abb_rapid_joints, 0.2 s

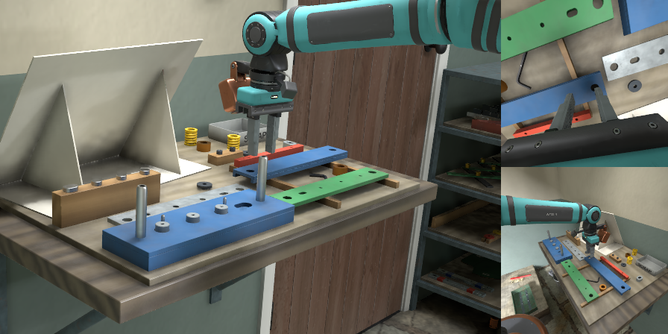R joints -27 1 101 0 78 9, 593 276 87, -1 0 -100, -32 95 1, 36. Base. Camera -734 896 493, 87 -39 -29, -39 -92 7
MoveAbsJ [-27.2,0.7,101.4,0.4,78.1,8.8], vmax, fine, tool0;
g_MoveTo 36.0;
Set_base [0.0,0.0,0.0];

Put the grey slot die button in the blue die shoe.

MoveAbsJ [-21.8,3.5,99.0,0.3,77.4,2.4], vmax, fine, tool0;
Set_base [0.0,-0.1,0.0];
